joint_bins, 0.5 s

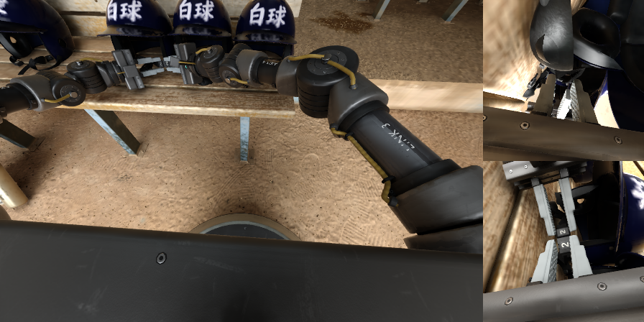R joints 89 -15 -110 47 1 4 -151, 693 291 57, 42 87 -26, 36 10 93, 19. L joints 88 60 -110 83 13 27 -162, 699 336 50, 64 -75 -15, 36 12 93, 22. Torso joints 145. Head 4 59. Camera 118 5 395, 51 3 -86, 7 -100 0

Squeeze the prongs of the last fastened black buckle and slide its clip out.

127 126 128 124 128 130 128 44 127 128 129 128 129 128 129 0 128 128 128
